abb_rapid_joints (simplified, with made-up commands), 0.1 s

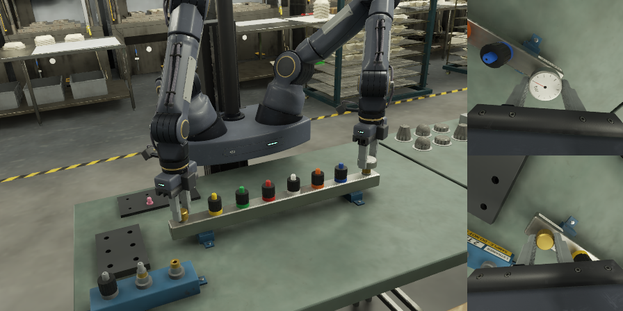R joints -23 46 -52 110 27 35 101, 421 -304 910, -1 0 -100, -65 76 0, 29. L joints 32 37 33 113 -56 50 -115, 421 247 928, 0 0 -100, -45 89 0, 53. Torso joints 585. Base. Camera 1267 -440 1437, -86 29 -41, 34 94 -7
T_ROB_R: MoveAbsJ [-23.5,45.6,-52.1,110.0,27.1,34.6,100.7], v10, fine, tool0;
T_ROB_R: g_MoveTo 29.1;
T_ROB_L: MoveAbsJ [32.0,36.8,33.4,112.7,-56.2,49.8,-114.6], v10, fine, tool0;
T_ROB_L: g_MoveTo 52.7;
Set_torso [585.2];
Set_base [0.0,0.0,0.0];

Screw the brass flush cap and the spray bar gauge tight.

T_ROB_R: MoveAbsJ [-26.3,48.4,-56.4,110.4,34.3,35.8,116.0], v200, fine, tool0;
T_ROB_R: g_MoveTo 18.0;
T_ROB_L: MoveAbsJ [33.0,36.9,34.1,112.9,-56.1,49.9,-118.4], v40, fine, tool0;
T_ROB_L: g_MoveTo 41.8;
Set_base [-0.2,0.2,0.0];
